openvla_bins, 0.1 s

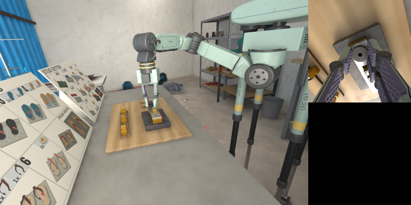R -12 0 660, 9 92 37, 97 0 -25, 25. Base. Camera 324, -9 -92 -37

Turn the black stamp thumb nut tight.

128 128 128 124 87 112 85 128 128 128
